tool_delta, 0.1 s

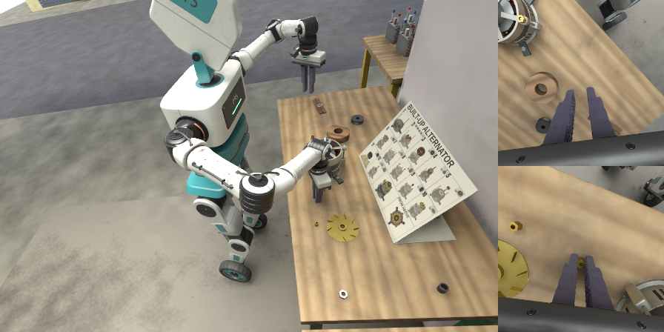R 127 870 640, 0 100 0, -19 0 98, 12. L 157 641 1056, 0 100 0, -78 0 62, 20. Base. Camera 887, -12 71 70, 99 16 0

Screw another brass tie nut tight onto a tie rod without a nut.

R498502469500500494488 L500500500 B500500500
